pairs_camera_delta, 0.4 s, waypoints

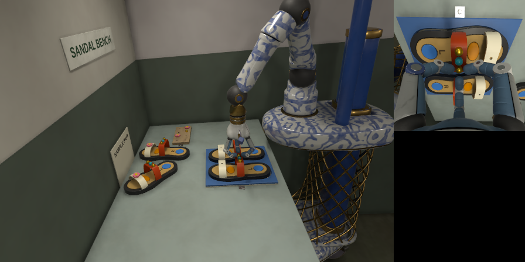R 167 98 1023, 9 90 43, -85 -16 51, 19, tips 0 -19 131, 15 8 130, -15 8 130. Base. Camera 638, -9 -89 -44

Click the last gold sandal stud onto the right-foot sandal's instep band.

position x=+0 y=-2 z=+0 grip=+6 thumb thumb_x=+0 thumb_y=-2 thumb_z=+2 index index_x=+2 index_y=+2 index_z=+2 middle middle_x=-3 middle_y=+2 middle_z=+2 | base forward=+0 left=+0 turn_left=+0.0
